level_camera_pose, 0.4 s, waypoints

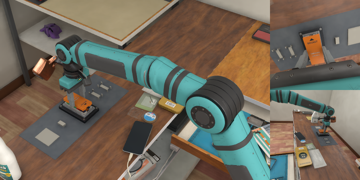R -227 954 972, -1 100 -6, -59 -6 -81, 47. Camera 1772, -1 68 73, 100 1 0
R443738493499600494441494419047

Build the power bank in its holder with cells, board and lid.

R443739494499600494441494419033
